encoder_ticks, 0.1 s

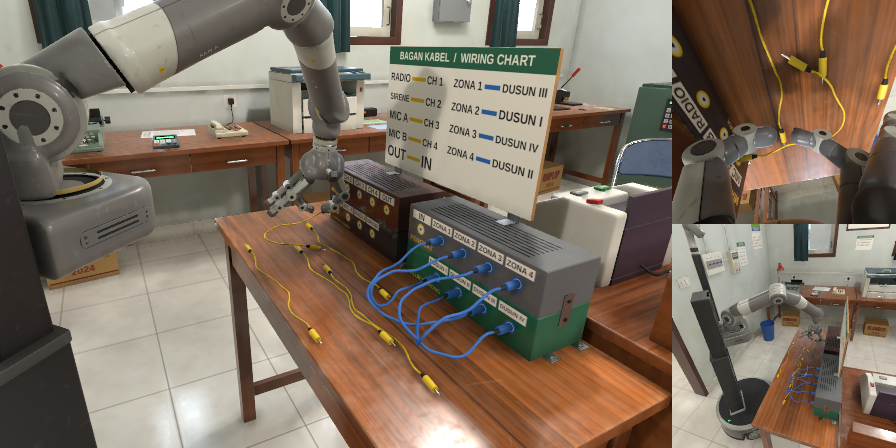R joints 42 60 40 86 -50 55 -134, 674 -121 80, 5 15 -99, -60 79 9, 16, tips 0 -21 158, 30 125 157, 0 19 160, -30 125 157. Torso joints 783. Base. Camera -349 -600 494, 86 36 -37, 39 -92 0
2522,2729,2508,3029,1477,2671,525,16,0,-21,158,30,125,157,0,19,160,-30,125,157,783,0,0,2048

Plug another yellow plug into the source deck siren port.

2474,2780,2509,2959,1455,2692,457,16,0,-21,158,30,125,157,0,19,160,-30,125,157,783,0,0,2048
